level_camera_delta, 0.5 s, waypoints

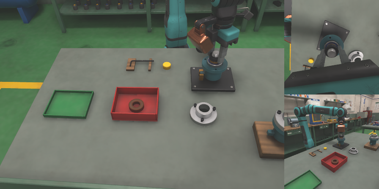R 209 546 678, 0 100 0, 49 0 -87, 40. Camera 662, -5 73 68, 100 7 0

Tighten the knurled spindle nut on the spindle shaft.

R500499500500535500490
